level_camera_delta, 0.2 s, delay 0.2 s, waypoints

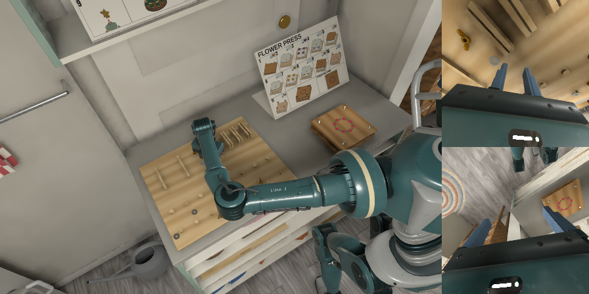R 643 659 696, 0 100 0, -99 0 -16, 110. L -151 938 656, 0 100 1, 90 0 -43, 34. Base. Camera 980, -10 79 61, 99 12 0

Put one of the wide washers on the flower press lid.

L465496517 B500500500
